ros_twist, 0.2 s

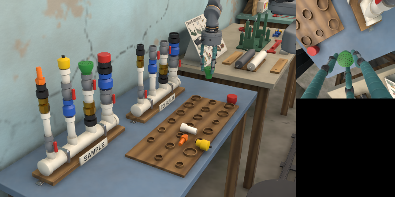R 515 -48 890, -2 -1 -100, 96 26 -2, 52. Base. Camera -55 1526 1504, 46 -78 -43, -86 -51 0

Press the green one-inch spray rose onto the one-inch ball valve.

twist: {linear: {x: 0.052, y: 0.068, z: 0.116}, angular: {x: -0.03, y: 0.06, z: 0.27}}
gripper: {position: 0.043}
cmd_vel: {linear: {x: 0.000, y: 0.000}, angular: {z: 0.00}}
